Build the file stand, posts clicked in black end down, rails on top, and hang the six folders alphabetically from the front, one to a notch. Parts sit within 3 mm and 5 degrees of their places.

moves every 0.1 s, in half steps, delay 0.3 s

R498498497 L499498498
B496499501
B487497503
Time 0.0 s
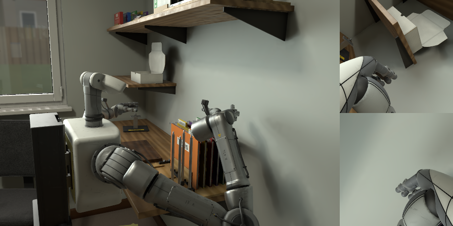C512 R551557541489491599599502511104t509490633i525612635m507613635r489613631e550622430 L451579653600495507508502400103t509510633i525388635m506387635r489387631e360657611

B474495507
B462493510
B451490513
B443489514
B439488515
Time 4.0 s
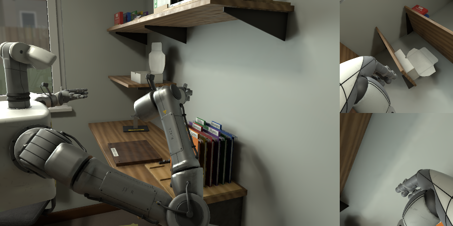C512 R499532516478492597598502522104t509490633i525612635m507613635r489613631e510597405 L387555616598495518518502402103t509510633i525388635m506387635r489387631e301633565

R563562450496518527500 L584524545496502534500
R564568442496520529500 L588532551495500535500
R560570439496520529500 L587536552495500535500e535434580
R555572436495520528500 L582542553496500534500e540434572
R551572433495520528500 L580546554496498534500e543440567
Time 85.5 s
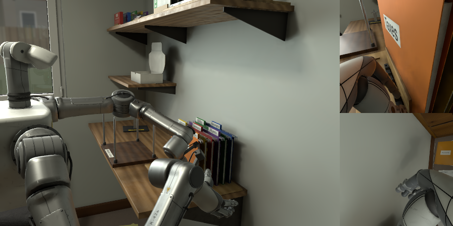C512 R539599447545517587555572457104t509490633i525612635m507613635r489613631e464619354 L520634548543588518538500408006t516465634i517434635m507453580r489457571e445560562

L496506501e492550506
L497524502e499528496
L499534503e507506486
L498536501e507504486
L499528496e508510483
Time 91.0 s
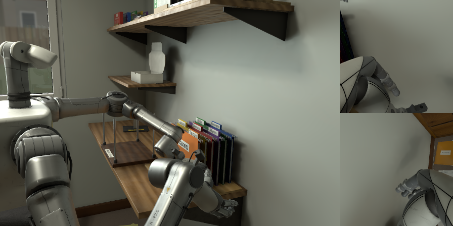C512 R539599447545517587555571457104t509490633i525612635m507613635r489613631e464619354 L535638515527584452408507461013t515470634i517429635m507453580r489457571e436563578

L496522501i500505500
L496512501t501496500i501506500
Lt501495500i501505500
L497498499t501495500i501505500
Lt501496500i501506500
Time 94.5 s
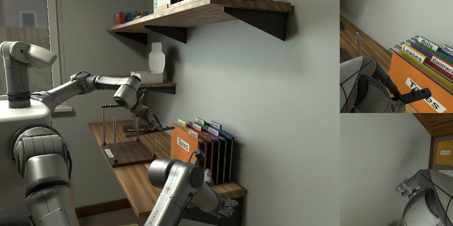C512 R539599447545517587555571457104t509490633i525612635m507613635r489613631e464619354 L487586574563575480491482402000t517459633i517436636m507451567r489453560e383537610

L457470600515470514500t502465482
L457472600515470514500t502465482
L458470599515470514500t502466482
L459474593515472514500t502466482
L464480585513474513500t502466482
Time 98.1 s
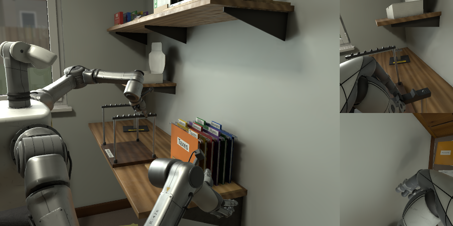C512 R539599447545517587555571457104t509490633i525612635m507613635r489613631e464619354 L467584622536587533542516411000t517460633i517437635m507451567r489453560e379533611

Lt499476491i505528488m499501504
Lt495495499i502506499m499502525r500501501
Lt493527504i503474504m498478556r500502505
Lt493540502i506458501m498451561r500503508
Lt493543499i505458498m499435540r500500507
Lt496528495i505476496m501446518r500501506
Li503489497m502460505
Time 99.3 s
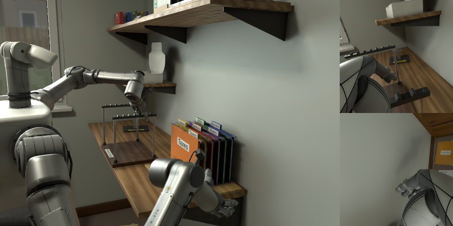C512 R539599448545518587555571457104t509490633i525612635m507613635r489613631e464619354 L467584623536588533542516411103t509510633i525391636m507385635r489456571e379534611

L513436462494504492500
L527440443489506488500e517470486
L534446433487506485500e525464480
L533452431488506486500e527464479
L526458439489506488500e524472481
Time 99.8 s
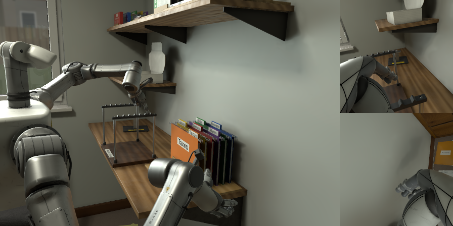C512 R539599447545517587555571457104t509490633i525612635m507613635r489613631e464619354 L469570614542587528541509409103t509510633i525390636m507387635r489456571e379527609

L517470454492504491500
L510480472494502492500
L504488488
L499496496
hold
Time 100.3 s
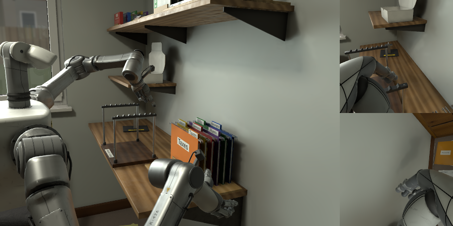C512 R539599447545517587555572457104t509490633i525612635m507613635r489613631e464619354 L477561600551584519538498407103t509510633i525390636m507387635r489456571e384521604

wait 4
L494500502
hold
hold
L498498501
hold
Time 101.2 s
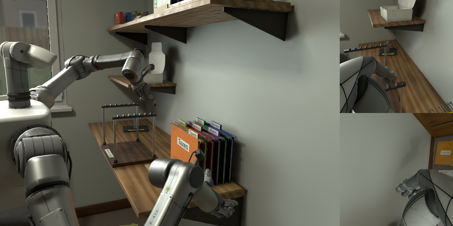C512 R539599447545517587555571457104t509490633i525612635m507613635r489613631e464619354 L477561599552584519538497407103t509510633i525390636m507387635r489456571e384521604

B503502503
B513508512
B526516525
B537522535
B542526539
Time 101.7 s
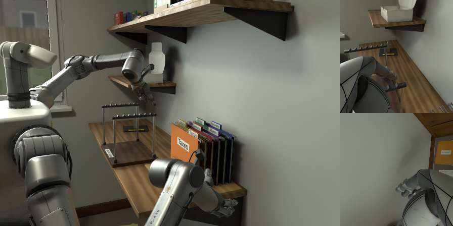C512 R540599450544517588556572458104t509490633i525612635m507613635r489613631e467619357 L475560601552583520539498408103t509510633i525390636m507387635r489456571e383521607

B541525538
B534521532
B523514522
hold
L495492486
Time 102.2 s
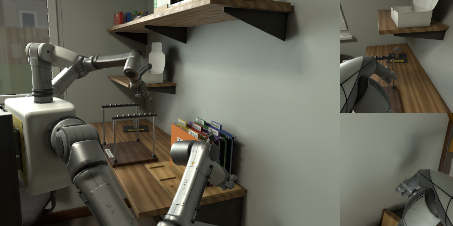C512 R550600497532518593561571465104t509490633i525612635m507613635r489613631e489619392 L466562639548584525551497414103t509510633i525390636m507387635r489456571e373521629

hold
hold
hold
hold
hold
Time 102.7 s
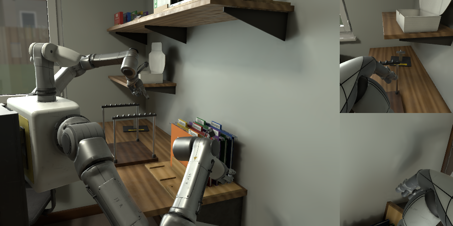C512 R549599499531517594561572467104t509490633i525612635m507613635r489613631e491619396 L464560639548583527552498415103t509510633i525390636m507387635r489456571e372521631

hold
hold
hold
L495498503499500498500t500499501
L478496517490496490500t501493501i500502500m500504500
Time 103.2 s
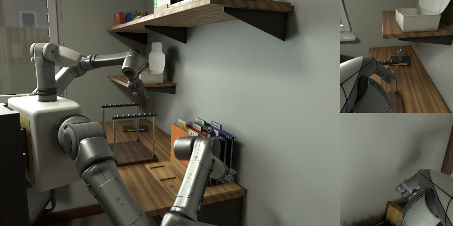C512 R550599500531517594561571466104t509490633i525612635m507613635r489613631e491619396 L464560641548584527552497415103t509510633i525390636m507387635r489456571e372521631

L455492533483494478500t502489501i500505500m500508500
L427486552471490464500t502488500i501507499m500510500
L412480562463488453500t502489500i501504498m500511500
L416472557460488445500t502490500i501503498m500511500
L432468542459490440500t502490500i500504499m500511500
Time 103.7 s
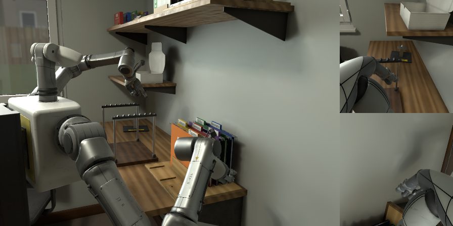C512 R550600500531517594561572467104t509490633i525612635m507613635r489613631e491619396 L457559647559578519554479418087t510499634i525397638m507395635r489456571e357524633

L461462514461494439500t502489500i500507500m500511500
L492456488463496438500t502489500i500510500m500511500
L521454464460500438500t502490500i500511500m500511500
L542454445457504440500t501491500i500511500m500511500e473510492
L556458430455508444500t501492500i500511500m500511500
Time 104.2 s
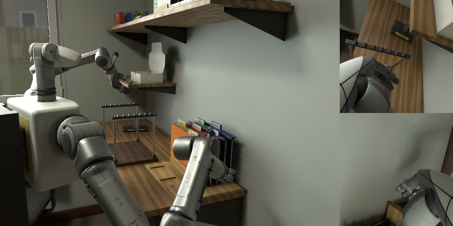C512 R549599501531517594561571466104t509490633i525612635m507613635r489613631e491619396 L444550655589546504538432437061t513485634i526405635m507410635r489456571e329531630

L564460423451510449500t501492500i500511500m500511500
L566464419447512454500t501493500i500511500m500505500
L566464419443512459500t500499500m500504500
L561466420438512462500t500498500i500505500m500502500
L560468421434512467500m500502499
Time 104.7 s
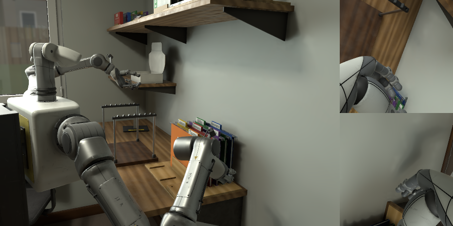C512 R550599501531517593561571466104t509490633i525612635m507613635r489613631e491619396 L459536636599492491490403477028t515471634i526424635m507428635r489456571e325535630

L556470426433512473500t501484496i499508498m499508497r500500498
L554470430433512476500t500499500i500502500m500501500r500500501
L550472435430512480500t500494498i499504499m500503499r500500499
L546474440429512485500t499507502i500498501m500496502r500500501
L544476444427512489500
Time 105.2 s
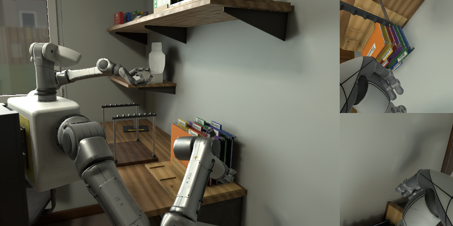C512 R550599501531518593561571466104t509490633i525612635m507613635r489613631e491619396 L475526618592461498464414536011t517461632i525433634m506434634r489456570e338544636

L543480446428510494500m500497501
L544486451428510498500
L543488454430512500500
L544492458429512502500
L543494461428510508500
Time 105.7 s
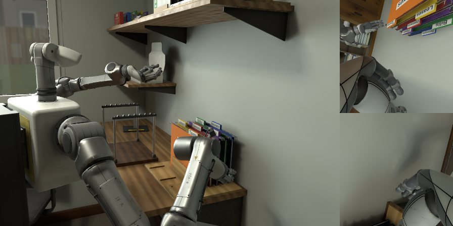C512 R550599501531518593561571466104t509490633i525612635m507613635r489613631e491619396 L487520606589459519463457583021t516468634i525431635m507430635r489456571e354553640

L543500461429510512500
L545504460430508514500
L546510461432508517500
L546514461433508519500
L546520461434506523500
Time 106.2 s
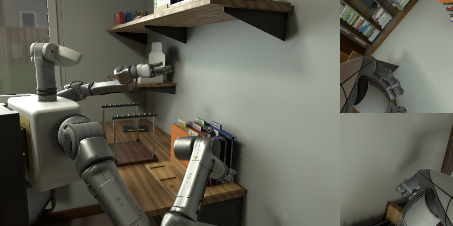C512 R550599501531518593561571466104t509490633i525612635m507613635r489613631e491619396 L499521596594484531472516595021t515468634i525431635m507430635r489456571e371557640

L546526461434506528500
L544528458435504529500
L543534456437500531500
L540540456439498534500
L540546456441498538500
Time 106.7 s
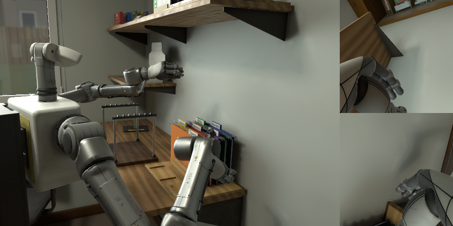C512 R550599501531517593561571466104t509490633i525612635m507613635r489613631e491619396 L513529586594524523466562571021t515468634i525431635m507430635r489456571e387557636

L536550456443494541500
L531554457446490544500
L523558460447486546500
L516560463449482547500
L509560467453478549500
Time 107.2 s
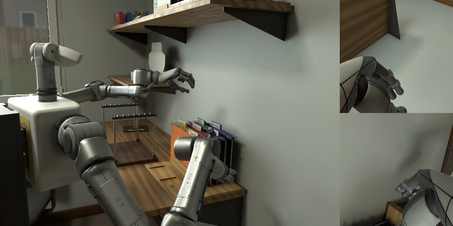C512 R550599501531517593561571466104t509490633i525612635m507613635r489613631e491619396 L524543574577564502439573530021t515468634i525431635m507430635r489456571e401553631

L507560471454476550500
L504560473457474551500e540476473
L499562477460472551500e539476471
L496558481463472549500e537486472
L496552483469474543500e534492475
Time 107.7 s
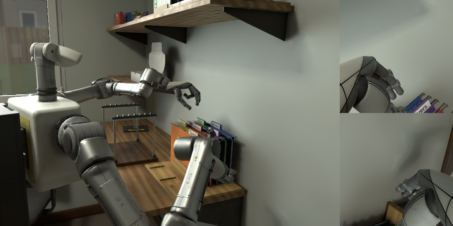C512 R550599500531517593561571466104t509490633i525612635m507613635r489613631e491619396 L526562564543588479410542487021t515468634i525431635m507430635r489456571e411549624

L494538487476480533500
L494526492484486523500
L495512496493494512500
hold
L496496501500500500500
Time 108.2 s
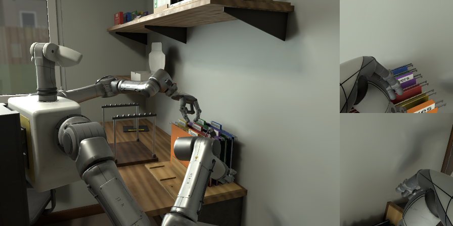C512 R550599500531517593561571466104t509490633i525612635m507613635r489613631e491619396 L525575559517591461408502462021t515468634i525431635m507430635r489456571e418546619

hold
L497500499
L496514498
L496528498
L496536498
L496538498t500498500i500502500m500501500
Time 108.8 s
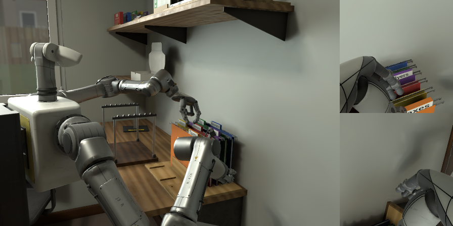C512 R550599500531517594561571466104t509490633i525612635m507613635r489613631e491619396 L525576559516591461408500461021t515468634i525431635m507430635r489456571e419547619

L496534498t501495500i500505500m500505500
L497526499
L497514499t501496500i500505500m500505500
Lt501496500i500505500m500505500
Li500505500m500505500
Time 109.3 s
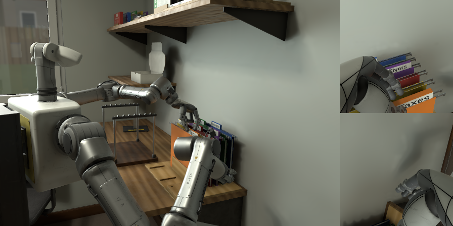C512 R550599501531517594561572466104t509490633i525612635m507613635r489613631e491619396 L524585559516591461408500461015t516465634i525434635m507433635r489456571e419553620

Lt500501500i500501500m500505500
L496498501t501493498i499504499m500503499
Lt503476491i498511496m499509495r500500498
Lt505461481i497518491m499515490r500500497
Lt505459478i496521490m499518489r500500497
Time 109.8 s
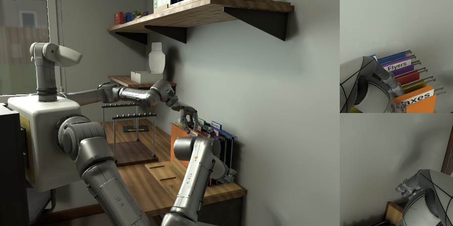C512 R550599500531517594561571466104t509490633i525612635m507613635r489613631e491619396 L525586559516591461408500461008t516464635i525439636m507439636r489456571e419554620

Lt505460478i495521490m499519489r500500497
Lt505460478r500500497
Lt505460479r500500497
Lt505460479r500500497
L497496502t505460479r500499497
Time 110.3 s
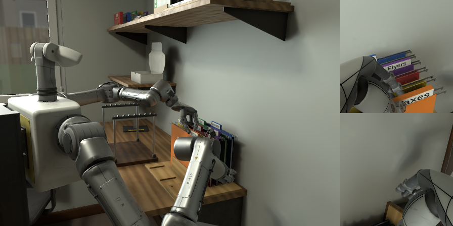C512 R550599500531517594561572466104t509490633i525612635m507613635r489613631e491619396 L525587559516591461408500461004t517460634i526440635m504440635r489456567e419554620

Lt505460479r500499497
Lt505460479i494522490
Lt505460479r500499498
L496496501t505460478
Lt505460478r500499499
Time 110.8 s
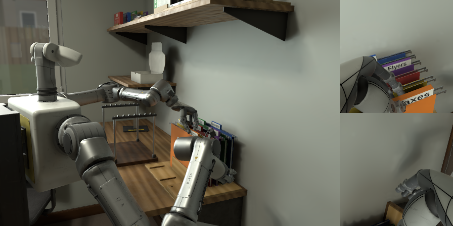C512 R550599500531517594561572466104t509490633i525612635m507613635r489613631e491619396 L525586559516591461408500461004t517460634i527440635m504440635r489455562e419554620

L496486501t505460478r500499499
L496466501t505460478
L497438499t505460478i493522489e501460494
L496412498t505460478e500442490
L494404499t505460478i494522489e501438487
L494408499t504460479e501446487
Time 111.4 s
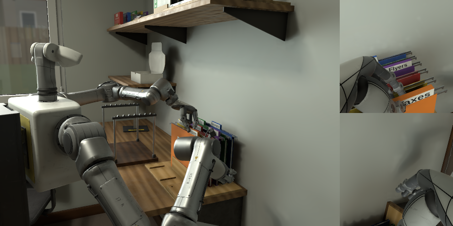C512 R550599501531518593561572466104t509490633i525612635m507613635r489613631e491619396 L524582559516591461408499461004t517461634i528441635m504440635r489454560e419550619

L495424503t504460479e502460489
L497446502t504460478e502470489
L496468501t504460478
L496484501t503460478
Lt503460479
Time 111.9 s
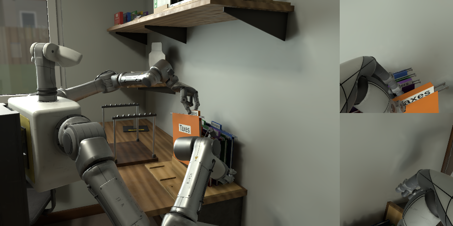C512 R550599500531517594561571466104t509490633i525612635m507613635r489613631e491619396 L524561559516590461408500461004t517460634i525440635m504440635r489454560e419537617

L496496501502500499500t503460479m501519489
Lt503460478
Lt503460479
L491488501t503460478m497517490
L483474507t503460478
